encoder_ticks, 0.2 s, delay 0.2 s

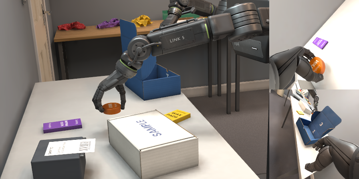R joints 109 126 -88 140 110 -70 -20, 278 -358 952, 7 5 -100, 82 57 9, 53, tips 12 7 104, 18 72 105, 3 73 105, -10 73 102, -23 72 91. L joints 101 25 -118 53 109 -41 5, 720 183 881, 0 0 -100, -94 34 0, 50, tips 13 -7 105, 18 -70 105, 3 -70 105, -11 -65 102, -23 -67 91. Torso joints 609. Base. Camera 998 1267 1270, -30 -91 -29, -94 33 -7
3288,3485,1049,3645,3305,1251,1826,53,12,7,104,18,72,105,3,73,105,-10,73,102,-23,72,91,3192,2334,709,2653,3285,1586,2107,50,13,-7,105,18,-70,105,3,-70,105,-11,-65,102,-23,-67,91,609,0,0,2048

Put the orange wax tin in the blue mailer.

3288,3484,1050,3645,3305,1251,1826,53,12,6,104,18,72,105,3,73,105,-10,73,102,-23,72,91,3365,2412,628,3007,3135,1595,2404,36,13,-16,104,18,-65,105,3,-66,105,-11,-65,102,-23,-66,91,609,0,0,2048
